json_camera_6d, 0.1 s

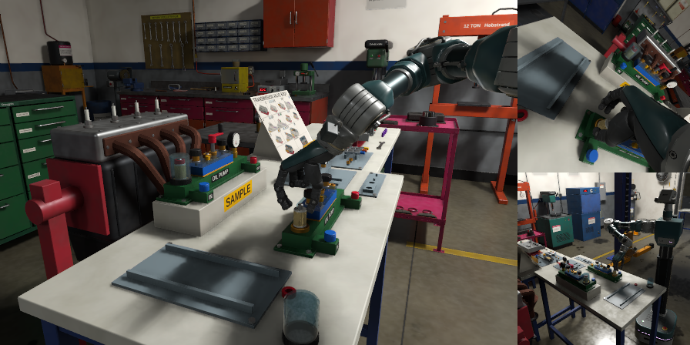R 81 65 760, 1 96 28, -87 -13 47, 35, tips 15 21 124, 24 72 125, 6 72 125, -10 40 66, -22 39 60. Base. Camera 392, -1 -96 -28
{"arm": {"position": [0.081, 0.065, 0.760], "rotation": [-0.484, 0.250, -0.838, -0.875, -0.132, 0.466], "gripper": 0.035, "thumb": [0.015, 0.021, 0.124], "index": [0.024, 0.072, 0.125], "middle": [0.006, 0.072, 0.125], "ring": [-0.010, 0.040, 0.066], "little": [-0.022, 0.039, 0.060]}, "base": [0.000, 0.000, 0.000]}

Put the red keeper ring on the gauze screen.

{"arm": {"position": [0.078, 0.074, 0.747], "rotation": [-0.622, 0.225, -0.750, -0.783, -0.170, 0.598], "gripper": 0.036, "thumb": [0.015, 0.021, 0.124], "index": [0.024, 0.071, 0.125], "middle": [0.006, 0.072, 0.125], "ring": [-0.010, 0.040, 0.066], "little": [-0.021, 0.039, 0.059]}, "base": [0.000, 0.000, 0.000]}
